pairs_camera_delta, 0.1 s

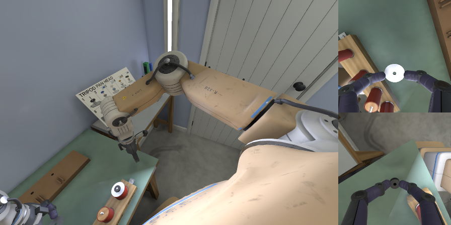R -167 212 552, 0 73 68, 56 57 -60, 15, tips 0 -16 145, 0 16 147. L -360 359 362, -2 72 69, -68 -52 53, 33, tips 0 25 130, 0 -24 131. Base. Camera 612, 0 -73 -69

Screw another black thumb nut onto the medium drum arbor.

R: position x=+0 y=-1 z=+0 rotation rx=+0.0 ry=+0.0 rz=+0.2 grip=-14 thumb thumb_x=+0 thumb_y=+8 thumb_z=-3 index index_x=+0 index_y=-13 index_z=-4 | L: position x=+59 y=-13 z=+10 rotation rx=-0.3 ry=+2.9 rz=+1.9 grip=-15 thumb thumb_x=+0 thumb_y=-5 thumb_z=-2 index index_x=+0 index_y=+9 index_z=-3
